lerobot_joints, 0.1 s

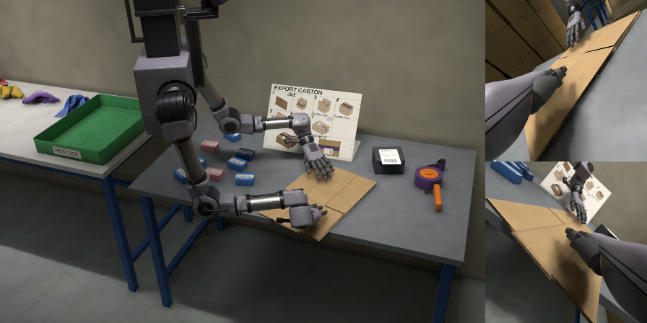R joints 6 7 88 53 -78 -73, 457 -171 775, 7 20 -98, 34 92 21, 29, tips 55 104 74, 30 143 97, 5 154 102, -20 144 98, -44 119 89. L joints 19 7 70 54 -77 -78, 523 183 775, 7 -20 -98, -33 92 -21, 29, tips 55 -104 74, 30 -143 97, 5 -153 102, -20 -145 98, -44 -122 85. Torso joints 510. Base. Camera 291 -1672 2043, -3 84 -54, 100 -1 -7
{"right_j1.pos": 6.4, "right_j2.pos": 6.6, "right_j3.pos": 87.9, "right_j4.pos": 53.2, "right_j5.pos": -78.1, "right_j6.pos": -73.4, "right_grip.pos": 31, "right_thumb_x.pos": 55.3, "right_thumb_y.pos": 103.9, "right_thumb_z.pos": 74.1, "right_index_x.pos": 30.3, "right_index_y.pos": 142.9, "right_index_z.pos": 97.4, "right_middle_x.pos": 5.0, "right_middle_y.pos": 153.7, "right_middle_z.pos": 101.8, "right_ring_x.pos": -20.1, "right_ring_y.pos": 144.3, "right_ring_z.pos": 97.9, "right_little_x.pos": -43.7, "right_little_y.pos": 119.5, "right_little_z.pos": 88.7, "left_j1.pos": 19.4, "left_j2.pos": 7.0, "left_j3.pos": 70.5, "left_j4.pos": 54.3, "left_j5.pos": -77.1, "left_j6.pos": -78.3, "left_grip.pos": 31, "left_thumb_x.pos": 55.4, "left_thumb_y.pos": -103.7, "left_thumb_z.pos": 74.1, "left_index_x.pos": 30.3, "left_index_y.pos": -143.1, "left_index_z.pos": 96.7, "left_middle_x.pos": 5.0, "left_middle_y.pos": -153.3, "left_middle_z.pos": 101.6, "left_ring_x.pos": -20.1, "left_ring_y.pos": -144.6, "left_ring_z.pos": 97.7, "left_little_x.pos": -44.2, "left_little_y.pos": -121.7, "left_little_z.pos": 85.0, "t1.pos": 509.9, "forward.pos": 0.0, "left.pos": 0.0, "turn_left.pos": 0.0}

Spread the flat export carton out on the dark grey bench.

{"right_j1.pos": 6.5, "right_j2.pos": 6.6, "right_j3.pos": 87.3, "right_j4.pos": 53.2, "right_j5.pos": -77.8, "right_j6.pos": -73.8, "right_grip.pos": 30, "right_thumb_x.pos": 55.3, "right_thumb_y.pos": 103.9, "right_thumb_z.pos": 74.2, "right_index_x.pos": 30.0, "right_index_y.pos": 142.8, "right_index_z.pos": 97.6, "right_middle_x.pos": 5.0, "right_middle_y.pos": 153.7, "right_middle_z.pos": 101.8, "right_ring_x.pos": -19.8, "right_ring_y.pos": 144.1, "right_ring_z.pos": 98.3, "right_little_x.pos": -44.4, "right_little_y.pos": 122.4, "right_little_z.pos": 84.9, "left_j1.pos": 19.4, "left_j2.pos": 6.9, "left_j3.pos": 69.9, "left_j4.pos": 54.3, "left_j5.pos": -76.6, "left_j6.pos": -78.9, "left_grip.pos": 31, "left_thumb_x.pos": 55.4, "left_thumb_y.pos": -103.7, "left_thumb_z.pos": 74.1, "left_index_x.pos": 29.8, "left_index_y.pos": -142.5, "left_index_z.pos": 97.0, "left_middle_x.pos": 5.0, "left_middle_y.pos": -154.2, "left_middle_z.pos": 100.7, "left_ring_x.pos": -19.7, "left_ring_y.pos": -144.1, "left_ring_z.pos": 97.4, "left_little_x.pos": -44.4, "left_little_y.pos": -121.6, "left_little_z.pos": 85.0, "t1.pos": 509.8, "forward.pos": 0.0, "left.pos": 0.0, "turn_left.pos": 0.0}
